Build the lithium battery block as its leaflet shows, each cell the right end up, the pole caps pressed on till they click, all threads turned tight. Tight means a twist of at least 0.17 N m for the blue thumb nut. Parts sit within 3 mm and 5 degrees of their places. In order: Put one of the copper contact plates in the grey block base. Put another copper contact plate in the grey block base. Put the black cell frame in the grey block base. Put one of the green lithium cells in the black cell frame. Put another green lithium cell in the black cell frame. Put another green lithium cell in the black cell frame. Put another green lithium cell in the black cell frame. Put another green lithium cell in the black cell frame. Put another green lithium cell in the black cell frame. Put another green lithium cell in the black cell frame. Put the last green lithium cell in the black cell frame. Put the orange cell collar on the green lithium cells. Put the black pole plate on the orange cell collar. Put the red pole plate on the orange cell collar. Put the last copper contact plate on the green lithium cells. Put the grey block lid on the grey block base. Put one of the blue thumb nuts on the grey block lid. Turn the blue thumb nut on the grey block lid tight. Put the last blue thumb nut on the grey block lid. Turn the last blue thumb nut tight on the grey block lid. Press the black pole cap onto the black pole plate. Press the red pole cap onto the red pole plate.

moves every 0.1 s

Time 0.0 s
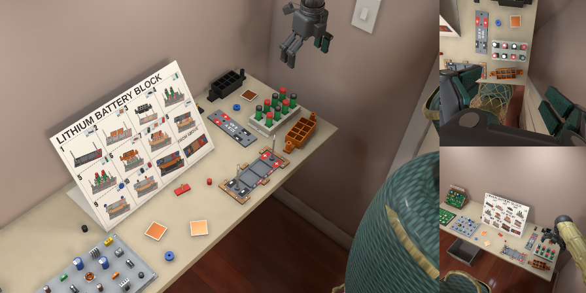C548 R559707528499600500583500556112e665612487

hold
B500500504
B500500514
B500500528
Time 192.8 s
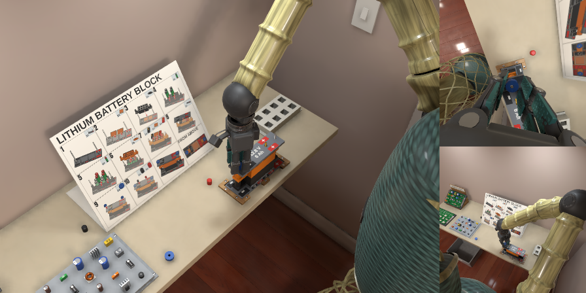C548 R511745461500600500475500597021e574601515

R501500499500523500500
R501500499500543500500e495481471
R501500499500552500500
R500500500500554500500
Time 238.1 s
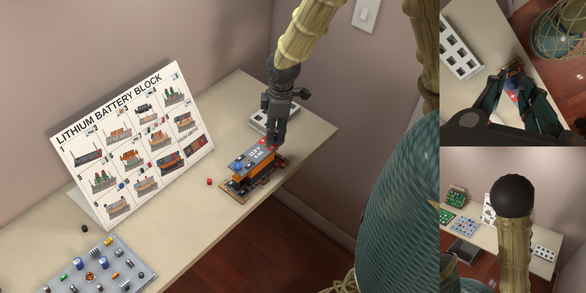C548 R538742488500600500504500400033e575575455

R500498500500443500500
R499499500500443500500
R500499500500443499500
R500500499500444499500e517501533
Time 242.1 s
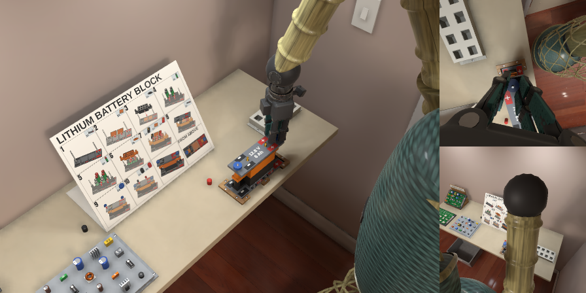C548 R538745488499600500526500403020e576576463

hold
R500499500500501500510
R500499500500501500509
hold
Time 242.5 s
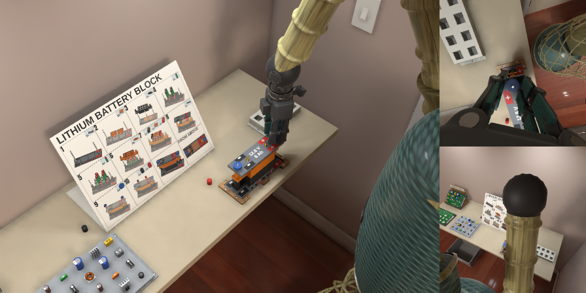C548 R538745488499600500525500403029e576576463

hold
R500499499
R500489499
R498479498500499500500
R492476495501496500500
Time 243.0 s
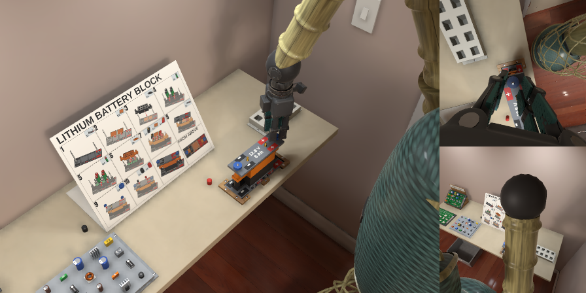C548 R537740488499600500525500403030e580573460

R483480490501493499500e510494483
R473490485500489499500e497500489
R466500482500485499500e484506491
R460506478501482499500e476510492
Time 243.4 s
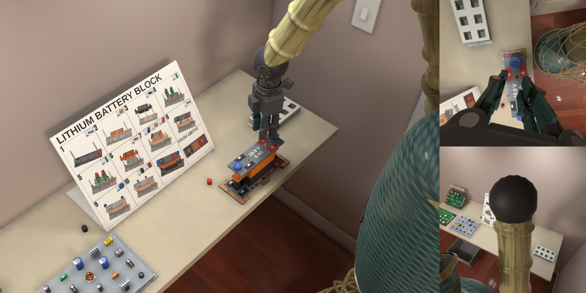C548 R529735483500600501537501407030e579573453

R456507474501481499500
R454507472500480499500
R453507473500479499500
R453508474500479499500
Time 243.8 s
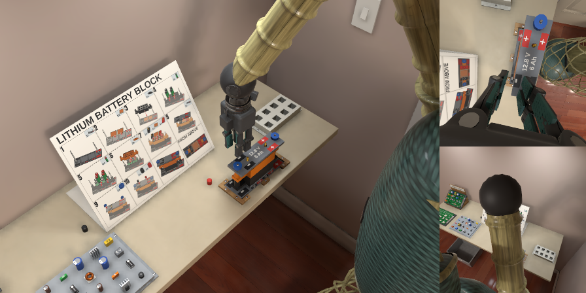C548 R510738472502600503562501422030e567579448

R453508473500480499500e473517496
R453507473500480499500e473518497
R453507473500479499500e473519497
R453508473500479499500e473520497
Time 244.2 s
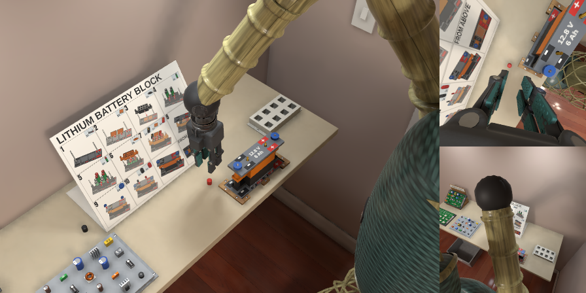C548 R488741458504600505585499448030e555586446

R453508473500480498500e473521498
R453507473500480498500e473523498
R453507473500479499500e474524501
R453507472499479499500e474526512
